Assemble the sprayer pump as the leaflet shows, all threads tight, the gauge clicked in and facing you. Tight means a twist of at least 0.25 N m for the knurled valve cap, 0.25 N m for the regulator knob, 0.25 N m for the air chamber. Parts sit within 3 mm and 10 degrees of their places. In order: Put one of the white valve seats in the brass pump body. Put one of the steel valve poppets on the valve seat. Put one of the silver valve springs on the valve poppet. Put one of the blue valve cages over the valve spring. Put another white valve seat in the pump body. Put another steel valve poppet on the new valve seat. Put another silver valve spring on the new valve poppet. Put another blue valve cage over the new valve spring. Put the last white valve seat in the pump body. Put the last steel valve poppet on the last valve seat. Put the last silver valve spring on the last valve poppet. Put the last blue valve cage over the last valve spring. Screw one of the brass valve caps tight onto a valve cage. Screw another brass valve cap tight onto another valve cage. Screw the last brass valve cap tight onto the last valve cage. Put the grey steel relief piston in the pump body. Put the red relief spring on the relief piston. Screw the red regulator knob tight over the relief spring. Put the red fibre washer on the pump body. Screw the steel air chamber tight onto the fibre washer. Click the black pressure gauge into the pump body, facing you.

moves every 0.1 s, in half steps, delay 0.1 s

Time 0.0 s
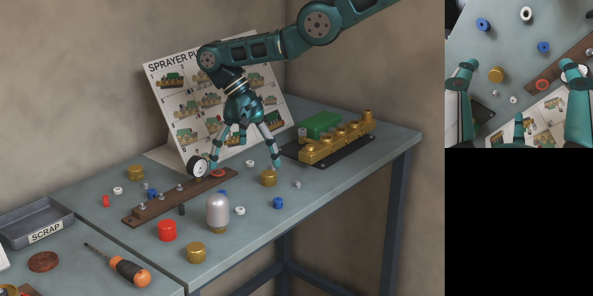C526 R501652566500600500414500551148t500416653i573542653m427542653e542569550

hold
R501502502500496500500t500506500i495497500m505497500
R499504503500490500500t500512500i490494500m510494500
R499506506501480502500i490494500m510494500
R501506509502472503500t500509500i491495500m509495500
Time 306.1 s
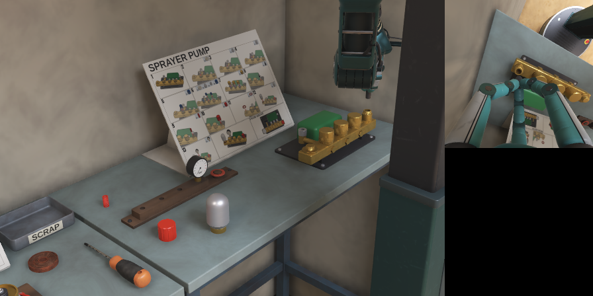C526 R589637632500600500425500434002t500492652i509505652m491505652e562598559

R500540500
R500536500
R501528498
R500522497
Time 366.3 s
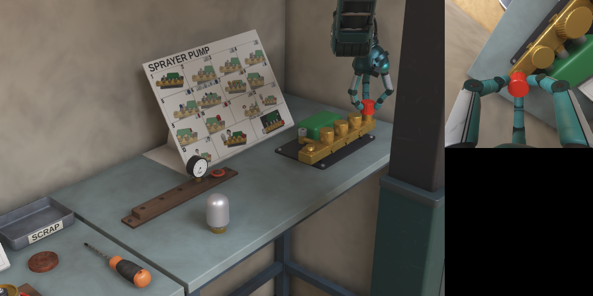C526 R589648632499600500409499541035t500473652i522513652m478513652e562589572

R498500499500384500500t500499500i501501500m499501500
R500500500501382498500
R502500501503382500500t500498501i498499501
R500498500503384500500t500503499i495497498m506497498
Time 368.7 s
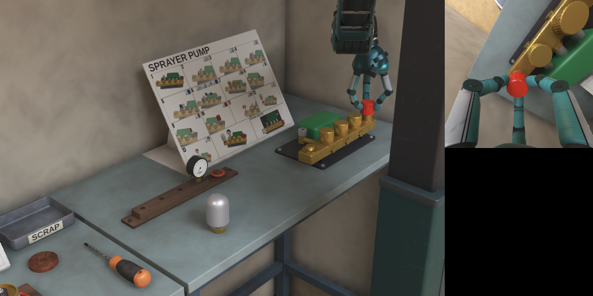C526 R589648632500600500417500556033t500472652i520512651m480512651e562586576

R501498496501388498500t500498500i501500500m499501500
R500500497501384498500t500499500
R501500498500382500500
R501500498500382500500t500501501i501501501m499501501
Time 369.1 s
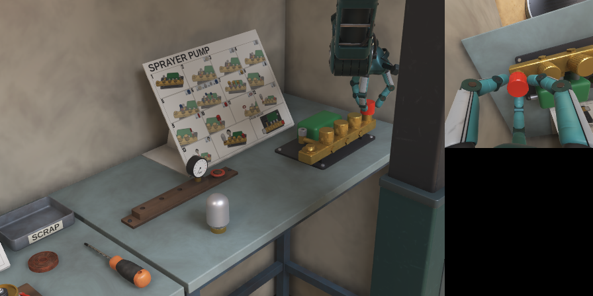C526 R589648632500600499402499478037t500471652i522513652m478513652e561596562

R501500498503382500500t500503501
R502500501503390500500t500504501
R502498501503432500500t500503498i495497498m505497498
R500500500503486500500t500511495i485491493m515491493
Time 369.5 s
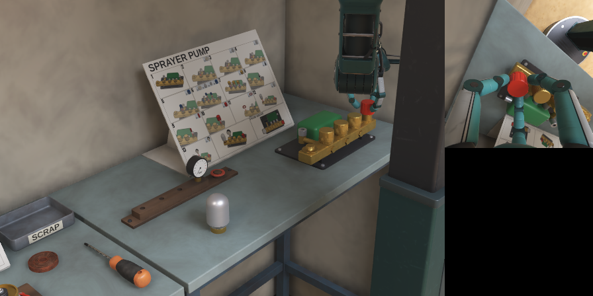C526 R589648632500600499449499414037t500473653i523513653m477513653e562600554

R498502499502546501500t500518492i476486487m524486487
R497500500500590500500t500520491i475486485m525485485
R499498502500610500500i476486486m524486486
R500498500500616500500
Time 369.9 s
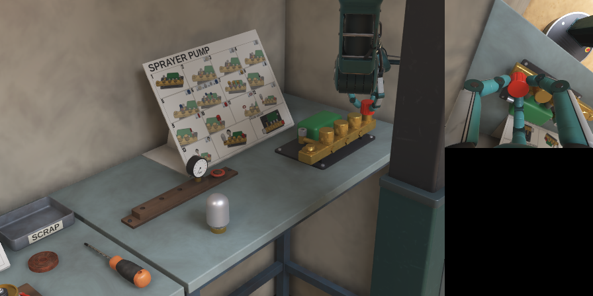C526 R589648632500600500419499442032t500474651i520512651m480512651e561598559

R500498500500618500500
R500498500498616499500m524486486
R500498500498616499500
R500498500498608499500
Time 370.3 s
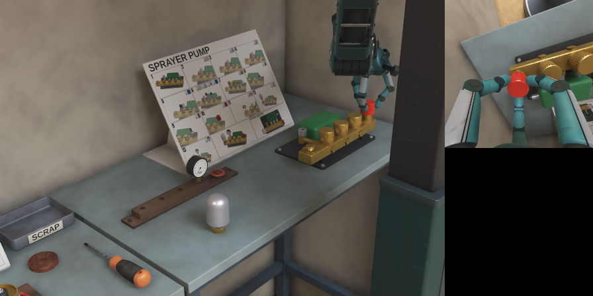C526 R589648632500600500403499525031t500475651i520512651m480512651e562589573

R501498498498568499500
R501498498500526500500
hold
hold
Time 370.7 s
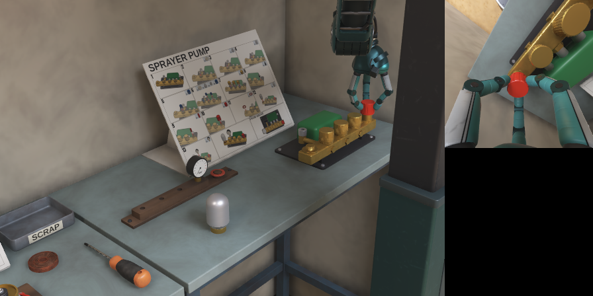C526 R589648632500600500421500561031t500474651i520511651m479512651e563585577

Rt500514494i483489491m518488490
Rt500505498i494496497m507496497
Rt500499500i501500500m499500500
Rt500499500
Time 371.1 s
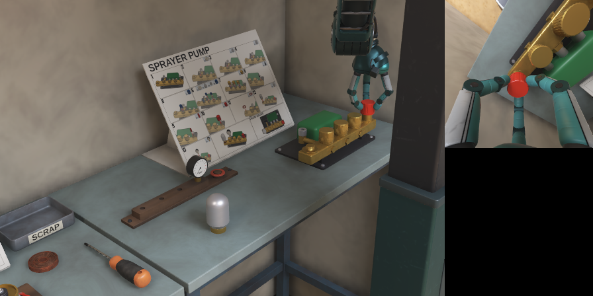C526 R589648632500600500421500561034t500473652i521512652m478513652e563585578

R501498498t500498500i501501500m499501500
Rt500498500i501501500m499501500
Rt500497500i503502500m498501500
Rt500499500
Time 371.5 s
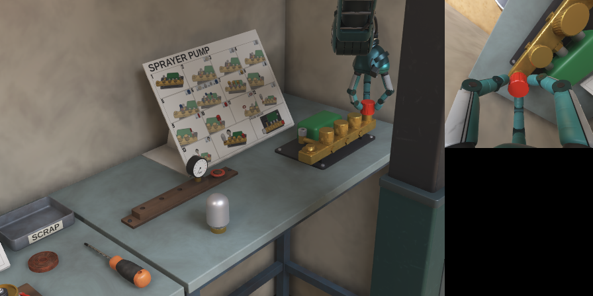C526 R589648632500600500421500562040t500470652i523514652m476514652e563585578

Rt500499500m498501500
Rt500499500i503502500m497501500
Rt500498500
R500494500500494500500m498501500
R500490500500488500500t500498501i502501501
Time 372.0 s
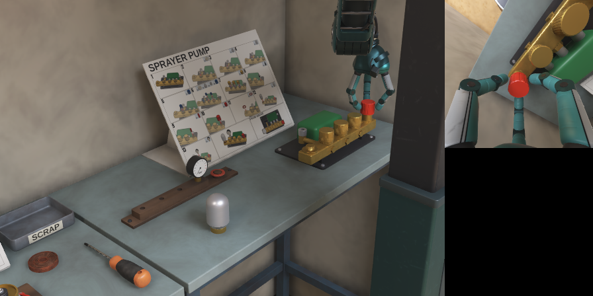C526 R589647632500600500420500560045t500469652i527515652m473516652e563585577

R498486499500484500500
R498484499500482500500
R500484500500482500500
R498484499500482500500
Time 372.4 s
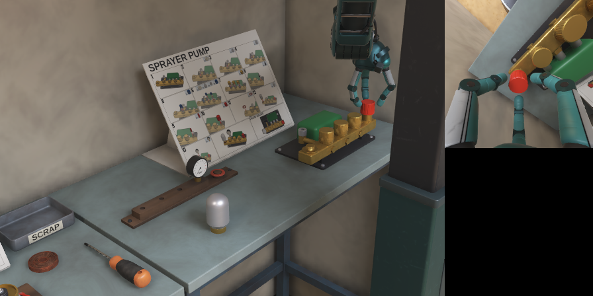C526 R589644632500600500413500550048t500467653i528516653m473516652e562587575

R491482495500484500500
R479484491500486500500
R455492476500482500500
R432498463500474500500
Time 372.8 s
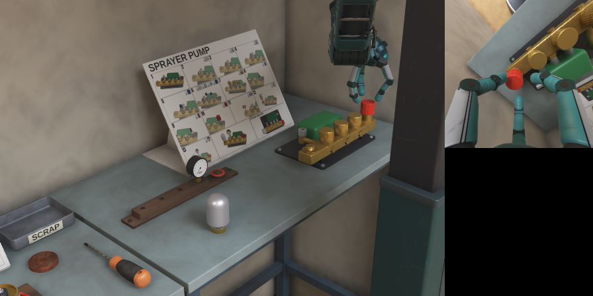C526 R584641629500600500408500538048t500467653i528516653m473516652e559591570

R417504453500468500500
R409510450500466500500
R408514449500464500500
R409514450499464502500
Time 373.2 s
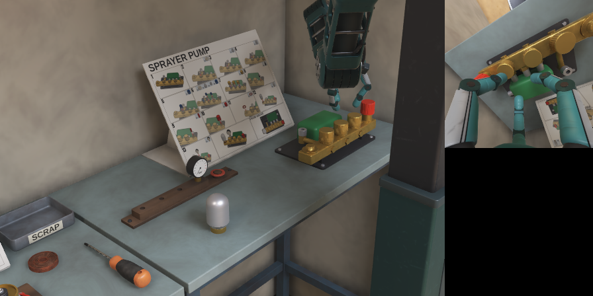C526 R565643618500600501401500513048t500467653i528516653m473516652e551599556

R408512451499464502500
R408512451499464502500
R408512449499464502500
R408512449500466500500
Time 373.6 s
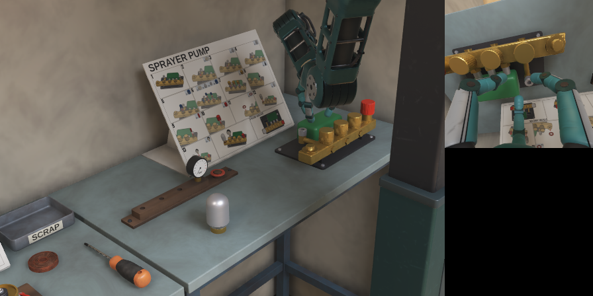C526 R545645608500600500401500486048t500467653i528516653m473516652e546603544

R407512450500466500500
R408514451499464502500
R408512451499464502500
R408512451499466502500
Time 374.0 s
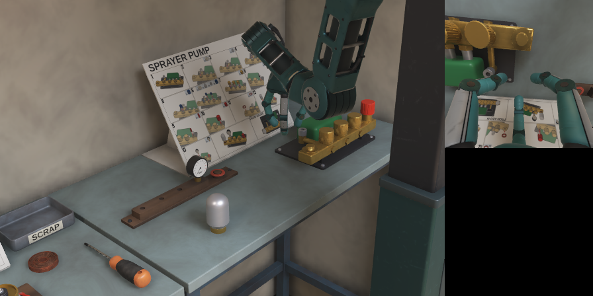C526 R524648597501600500408501460048t500467653i528516653m473516652e543605536

R407512450499466502500
R408514449499464502500
R408514449499464502500
R408512451499464502500
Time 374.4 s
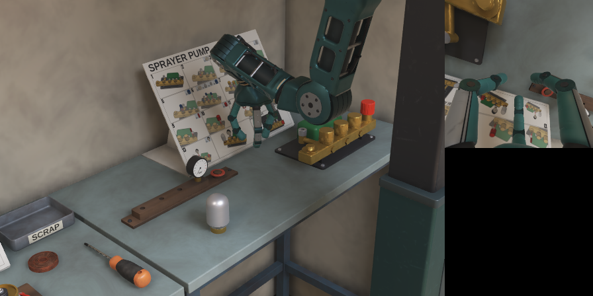C526 R504651585501600500422501437048t500467653i528516653m473516652e540605532

R411514454499466502500
R417518459497470503500
R443520469499478502500
R467518484500488503500
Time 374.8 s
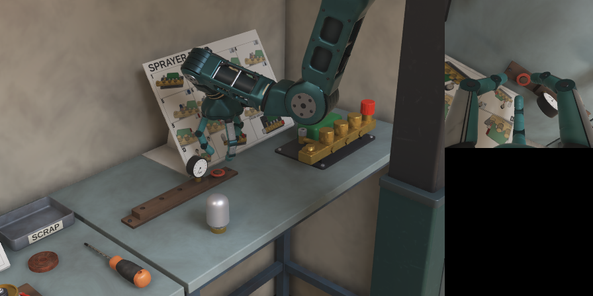C526 R487655577501600500438501421048t500467653i528516653m473516652e534604532

R488512493
R496504499499498502500
hold
hold
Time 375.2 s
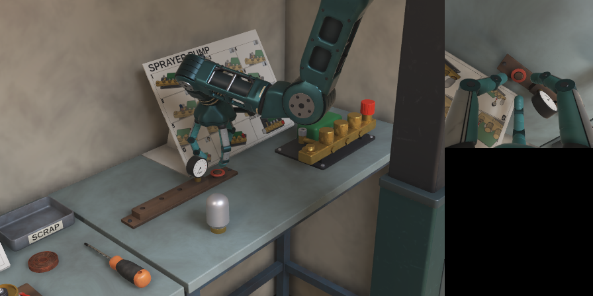C526 R485656576500600500440500420048t500467653i528516653m473516652e533604531

R500516500
R501534498
R501542498
R500540500t500503500i497498500m502499500
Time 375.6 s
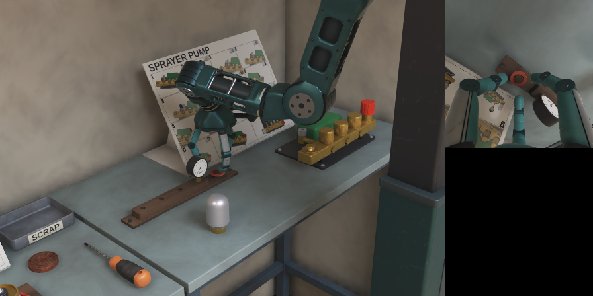C526 R485662575500600500440500420048t500467653i528516653m473516652e533604531

R500530500t500505500i495497500m504498500
R500516500t500505500
R500506500t500505500i495497500m504498501
Rt500505500i495497500m504498500
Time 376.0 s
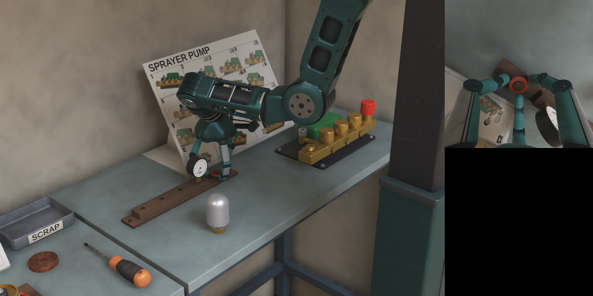C526 R485667576500600500440500420038t500473653i523513653m476514652e533604531

Rt500505500i498499500m504498500
Rt500505500i500500499m505497500
Rt500502499i497498498m502499499
Rt500504498i492495497m506497498
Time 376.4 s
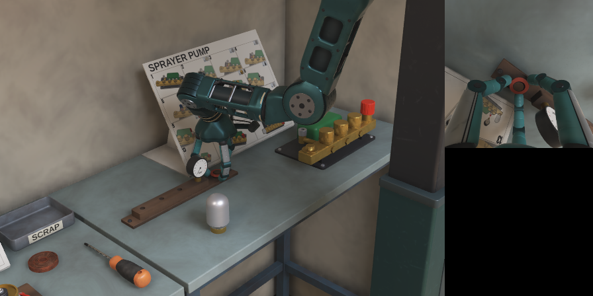C526 R485666576500600500440500420033t500476653i523513653m479512653e533604531

Rt500508496i488493495m509495495
R500500500t500507497i491495497m508496496
hold
hold
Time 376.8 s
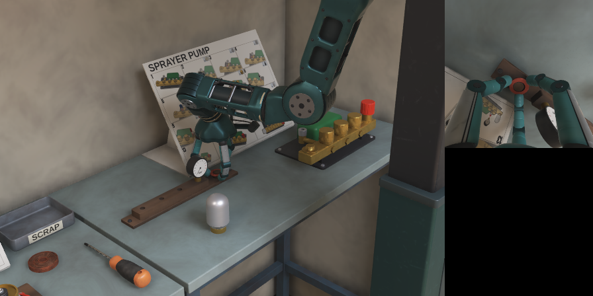C526 R485667576500600500440500420031t500477652i521512652m479512652e533604531

R500488500
R500476503
R504464511500496500500
R508456525500490500500
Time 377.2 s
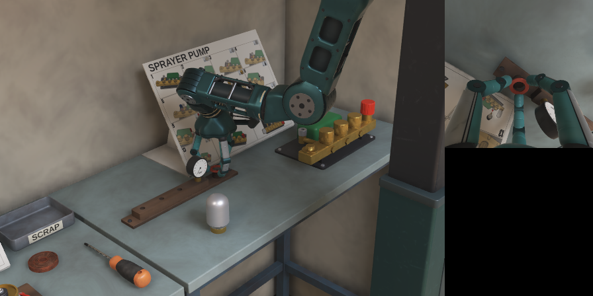C526 R485662577500600500441500419031t500477652i521512652m479512652e534604532

R516448544500484500500
R521446563500478500500
R525446577500472500500
R527446584500468500500i491495497m509495497
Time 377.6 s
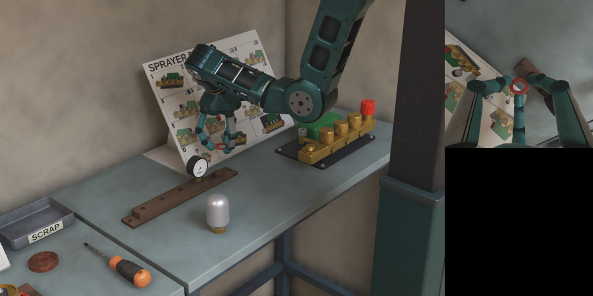C526 R490650589500600499455499411031t500477652i521512652m479512652e534604535

R528448587503468500500t500508497i490494496m510494496
R528448587503468500500t500509496i488493495m511494495
R526450583500468500500
R525454577500470500500
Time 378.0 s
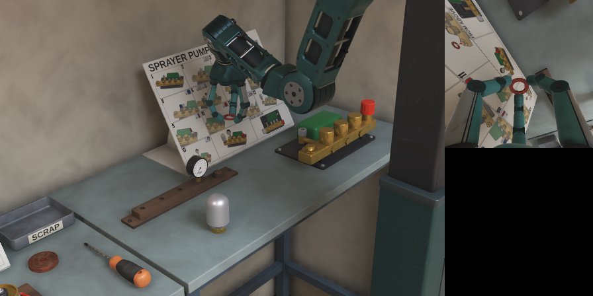C526 R496639608500600499478499402031t500477652i521512652m479512652e533601544

R522464559503478500500t500508497
R514476537503486500500
R505488517
hold
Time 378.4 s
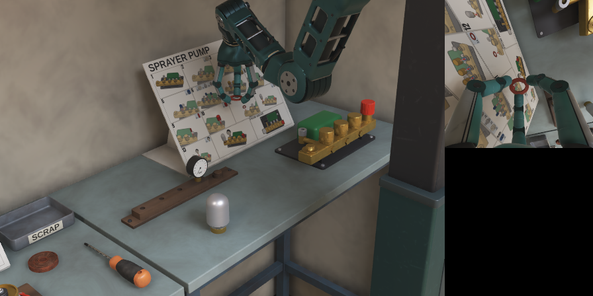C526 R499633617500600500490500401031t500477652i521512652m479512652e533599549

R498500499500500500500
hold
hold
B493500500
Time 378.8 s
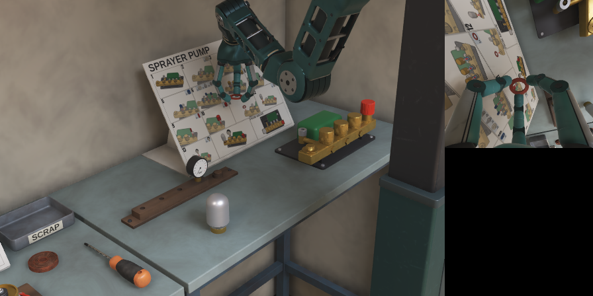C526 R499633617500600500490500401031t500477652i521512652m479512652e533599549

B481500500
R504498495 B468500500
B457500500
B447500501
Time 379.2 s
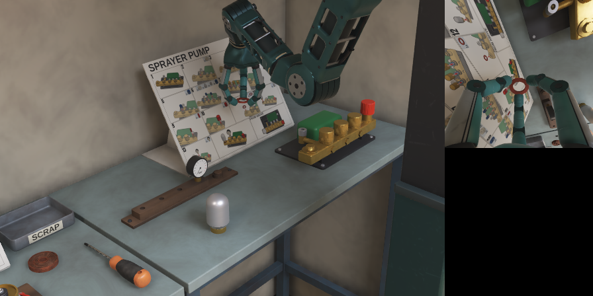C526 R507634608500600500490500401031t500477652i521512652m479512652e541599540

B441500501
B439500500
B439500500
B442500500
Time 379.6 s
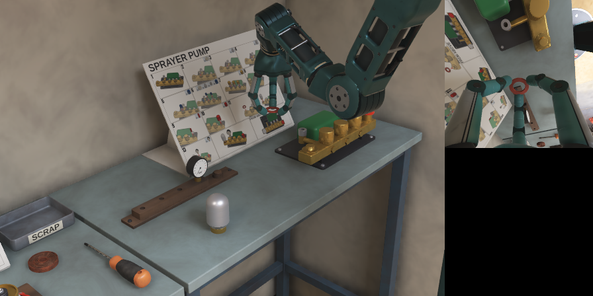C526 R525633588500600500490500401031t500477652i521512652m479512652e559599520

B448500501
B458500500
B469500500
B482500500
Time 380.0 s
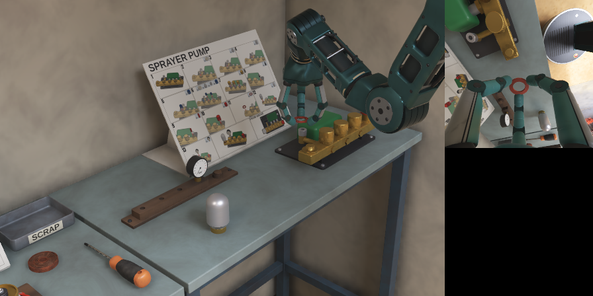C526 R538633573500600501490501401031t500477652i521512652m479512652e571600506

hold
hold
hold
hold
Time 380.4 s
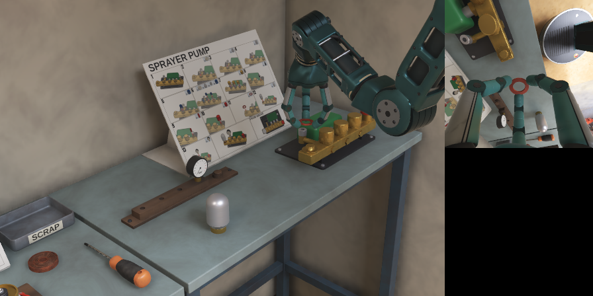C526 R538634573500600500490500400031t500477652i521512652m479512652e572599505

hold
R508506512
R513520531500502500500
R518536554
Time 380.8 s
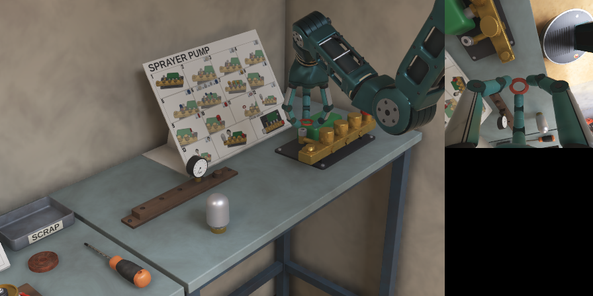C526 R540635575500600500490500401031t500477652i521512652m479512652e572599506

R521544563500502500500
R518540548
R511530524
R505516509
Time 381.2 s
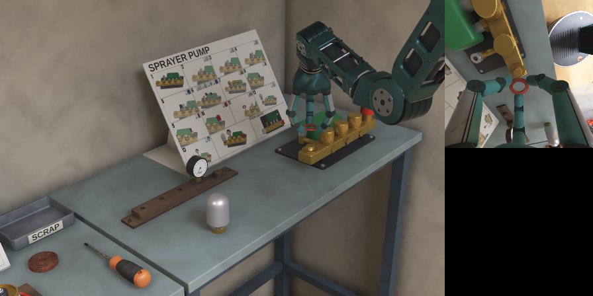C526 R543644586500600499489499401031t500477652i521512652m479512652e573597511

hold
hold
R500500500
R500502500
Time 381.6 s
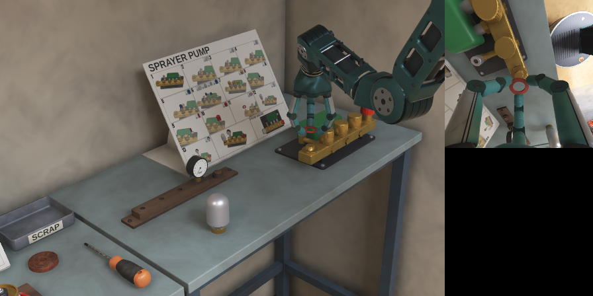C526 R543644586500600500489500401031t500477652i521512652m479512652e573597511

R500516500
R500530500
R501540498t500509497m510493496
R500542500m510493496
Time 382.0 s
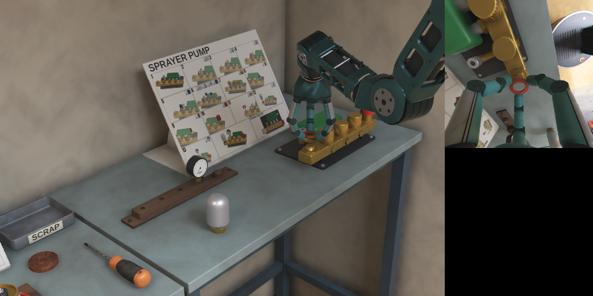C526 R543650586500600500489500401031t500477652i521512652m479512652e573597511

R500532500m510493496
R500518500i489493495m510493495
R500510500m510492495
R500508500m510492495
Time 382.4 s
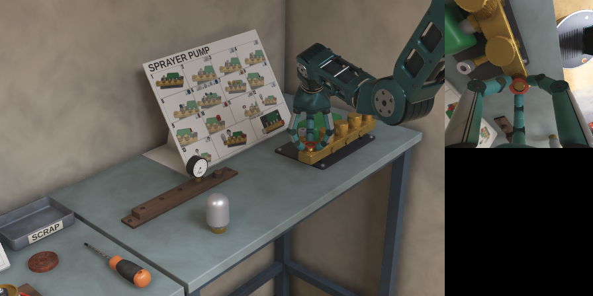C526 R543655586500600500489500401031t500477652i521512652m479512652e573597511

Rm510493495
R500500500m510493495
Rm510493495
Rm510493495
Rm510493495
Rm510493495
Rm510493495
R501500498m510493495
